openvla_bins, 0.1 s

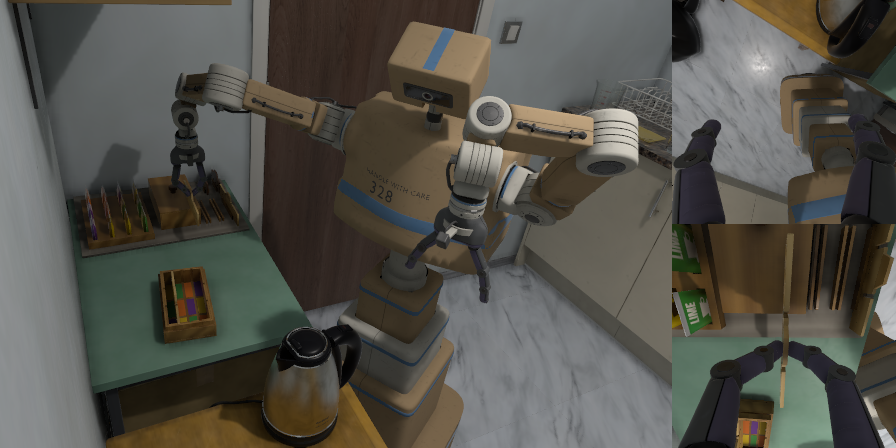R -417 -93 1540, -9 83 55, 91 -16 38, 0, tips 0 -6 145, 0 9 146. L 204 100 991, -10 83 54, -83 -37 42, 126, tips 0 75 146, 0 -74 147. Base. Camera 937, 10 -83 -54

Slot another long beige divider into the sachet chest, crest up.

125 138 112 128 128 128 0 128 128 128 128 128 128 128 128 128 128 128 128 255 128 128 128 128 128 128 128 128 128
